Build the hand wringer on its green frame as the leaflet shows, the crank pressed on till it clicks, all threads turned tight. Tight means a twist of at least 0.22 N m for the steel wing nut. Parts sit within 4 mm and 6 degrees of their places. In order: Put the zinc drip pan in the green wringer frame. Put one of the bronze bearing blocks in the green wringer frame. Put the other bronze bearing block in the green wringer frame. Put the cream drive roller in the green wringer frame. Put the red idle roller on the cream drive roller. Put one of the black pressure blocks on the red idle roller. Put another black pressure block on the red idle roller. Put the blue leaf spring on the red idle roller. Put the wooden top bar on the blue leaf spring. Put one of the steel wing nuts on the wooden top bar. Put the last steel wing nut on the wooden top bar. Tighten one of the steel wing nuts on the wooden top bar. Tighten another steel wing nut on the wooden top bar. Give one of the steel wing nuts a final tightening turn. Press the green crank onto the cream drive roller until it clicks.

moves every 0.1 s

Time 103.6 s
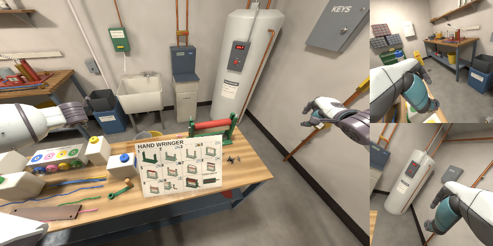C543 R641593359519588543535453581023t522528653i522589655m509554592e662594211 L346623372482590539598518503033t521479653i522405654m508446593e332546257

L489501500
L500500500501499500500
hold
hold
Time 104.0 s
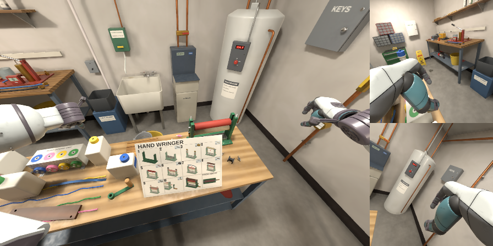C543 R641593359519588543535453581023t522528653i522589655m509554592e662594211 L343623372481589540598518506033t521479653i522405654m508446593e331546256

hold
hold
hold
L500501500
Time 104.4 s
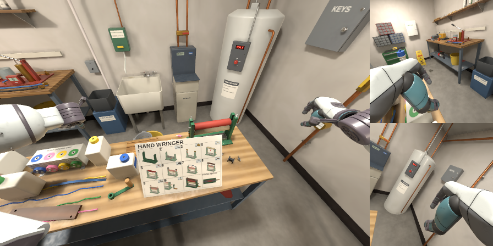C544 R641593359519588543535453581023t522528653i522589655m509554592e662594211 L343624372481589540598518505033t521479653i522405654m508446593e332546256

hold
hold
hold
L479504501501495500500
L457507502503490500500
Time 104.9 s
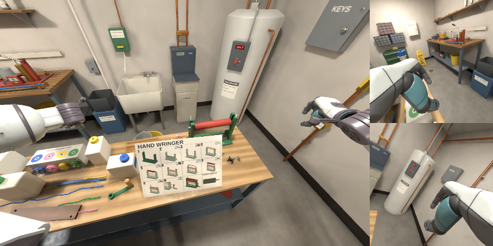C543 R641593359519588543535453581023t522528653i522589655m509554592e661594212 L340624372480589540598519508033t521479653i522405654m508446593e331546256

L447509502504487500500
L448509501504486500500
L449511499503486499500
L450512498502486498500
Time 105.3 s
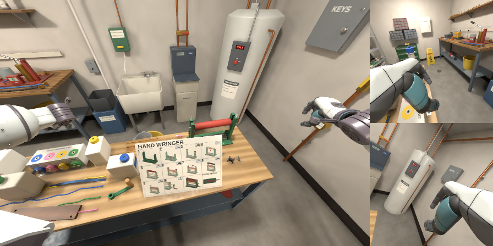C544 R641593359519588543535453581023t522528653i522589655m509554592e662594211 L317629372473587540594516529033t521479653i522405654m508446593e332547256

L450513497501485498500
L451515495499485497500
L452518493497485494500
L454521492496485492500e504503516
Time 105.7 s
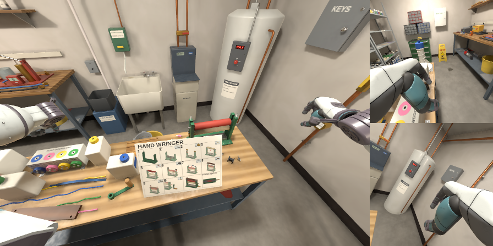C544 R641593359519588543535453581023t522528653i522589655m509554592e662594211 L295635370470590533587511549033t521479653i522405654m508446593e333549261

L458523489495485491500e506505518
L456526486494483490500
L461529483495485490500
L469535479495486491500
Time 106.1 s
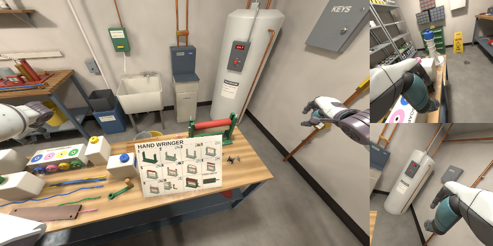C544 R641593359519588543535453581023t522528653i522589655m509554592e662594211 L279647363478595520575503566033t521479653i522405654m508446593e336552269

L472535476496486493500
L477534475497486495500
L483529478498488497500
L488521483499490499500
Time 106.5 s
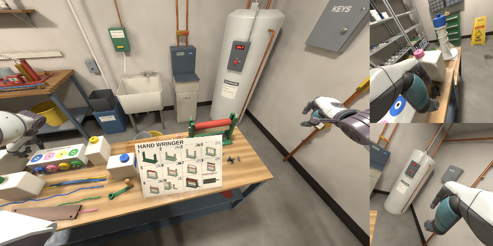C544 R641593359519588543535453581023t522528653i522589655m509554592e662594211 L268662352483598512560500580033t521479653i522405654m508446593e339559276

L494511490
L499503496500498500500
hold
hold
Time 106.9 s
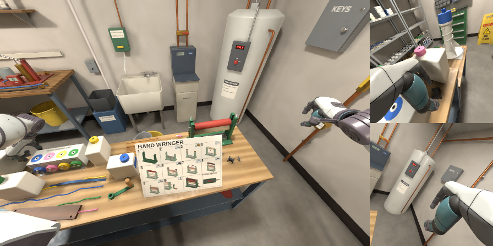C543 R641593359519588543535453581023t522528653i522589655m509554592e662594211 L267664350483598511556500583033t521479653i522405654m508446593e340561277

hold
hold
L496509500
L493517498500499500500
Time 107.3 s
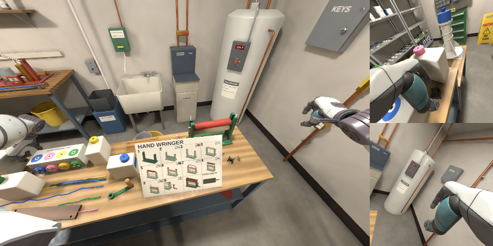C543 R641593359519588543535453581023t522528653i522589655m509554592e662594212 L266667350483598511556500583033t521479653i522405654m508446593e340562278

L494519498e507509511
L496514500t500499500i500501500
L498511501t500495500i500504500
L499510500
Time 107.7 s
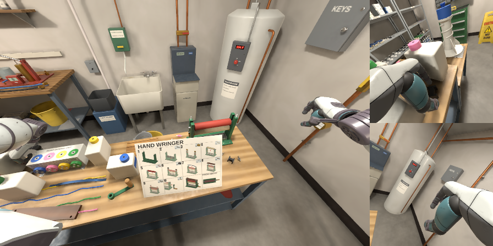C544 R641593359519588543535453581023t522528653i522589655m509554592e662594211 L264673349483598511555500584029t521476653i522407654m508446593e343565282

L499506500t500496500i500504500
Lt500497500i500503500
Lt500490498i501510498m500500497
Lt500499500i500501500m500499500
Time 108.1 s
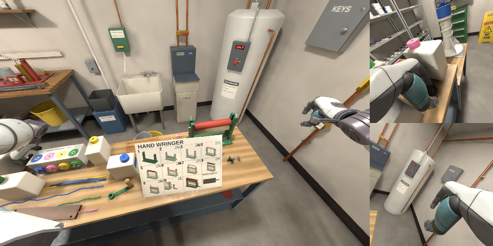C544 R641593359519588543535453581023t522528653i522589655m509554592e662594211 L264674349483598511555500584019t522469652i523414654m508446591e344567283

Lt500498501i500502501m500500501
Lt500499500i500501500m500500501
Lt501485497i502515497m500500497
Lt500499500i500501500m500500501
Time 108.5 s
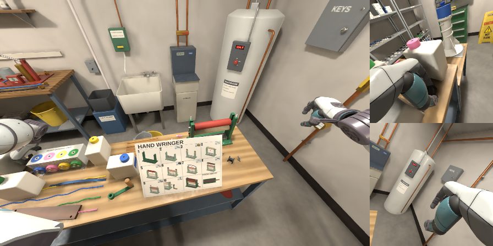C544 R641593359519588543535453581023t522528653i522589655m509554592e662594211 L264674349483598511555500584016t522467653i523416654m509445591e344567283

Lt500497500i500502500m500500501
Lt501487497i502512497m500500499
Lt502475493i504523493m500501496
L500499501t502474492i504526492
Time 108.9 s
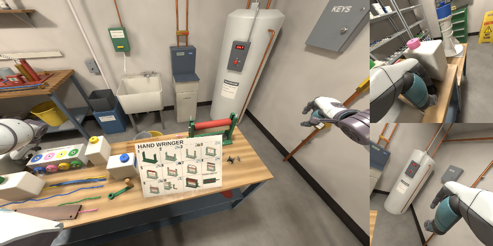C544 R641593359519588543535453581023t522528653i522589655m509554592e662594211 L264674349483598511555500584014t522465653i523416654m509446589e344567283

L500493501t502473492i504526492m500500496
L500488500i504526492m500500496
L500485500m500500496
L500487500m500500496
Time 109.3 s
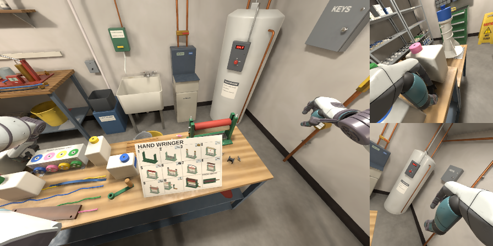C543 R641593359519588543535453581023t522528653i522589655m509554592e662594212 L264669350483598511555500584013t522465653i523417654m509446585e342564281

L500492500
Lm500500496
hold
hold
